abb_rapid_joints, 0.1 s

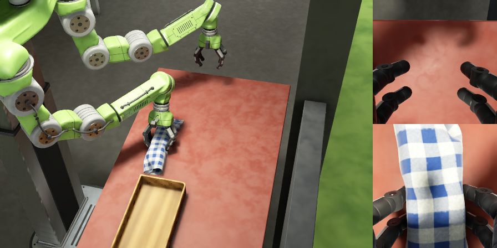R joints -53 8 43 46 107 148 -11, 375 105 806, 0 -34 -94, -100 0 0, 54, tips 18 -34 147, 18 36 146, -18 37 146, -18 -32 146. L joints 38 11 57 43 124 143 -94, 475 509 910, 0 0 -100, 100 0 0, 60, tips 18 38 147, 18 -38 147, -18 -37 147, -18 38 147. Torso joints 700. Base. Camera 885 -1092 2241, -22 66 -72, 96 27 -4
T_ROB_R: MoveAbsJ [-52.8,8.3,42.7,46.2,107.1,147.8,-10.6], vmax, fine, tool0;
T_ROB_R: g_MoveTo 53.9;
T_ROB_R: Set_thumb [18.4,-33.7,146.5];
T_ROB_R: Set_index [18.4,36.3,146.4];
T_ROB_R: Set_middle [-18.4,37.5,146.3];
T_ROB_R: Set_ring [-18.4,-32.3,146.5];
T_ROB_L: MoveAbsJ [38.2,11.0,56.8,42.5,124.2,142.6,-93.9], vmax, fine, tool0;
T_ROB_L: g_MoveTo 59.8;
T_ROB_L: Set_thumb [18.3,37.9,146.7];
T_ROB_L: Set_index [18.4,-37.9,146.6];
T_ROB_L: Set_middle [-18.4,-37.4,146.6];
T_ROB_L: Set_ring [-18.4,37.7,146.6];
Set_torso [699.6];
Set_base [0.0,0.0,0.0];

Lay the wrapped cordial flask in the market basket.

T_ROB_R: MoveAbsJ [-53.4,5.1,50.3,44.5,101.7,152.3,-14.9], vmax, fine, tool0;
T_ROB_R: g_MoveTo 38.7;
T_ROB_R: Set_thumb [18.4,-5.7,137.5];
T_ROB_R: Set_index [18.4,-2.7,133.4];
T_ROB_R: Set_middle [-18.4,-1.5,134.4];
T_ROB_R: Set_ring [-18.4,5.7,132.5];
T_ROB_L: MoveAbsJ [38.2,10.9,57.0,42.6,124.2,142.6,-94.0], vmax, fine, tool0;
T_ROB_L: g_MoveTo 60.6;
T_ROB_L: Set_thumb [18.3,38.4,146.8];
T_ROB_L: Set_index [18.4,-38.5,146.5];
T_ROB_L: Set_middle [-18.4,-37.8,146.6];
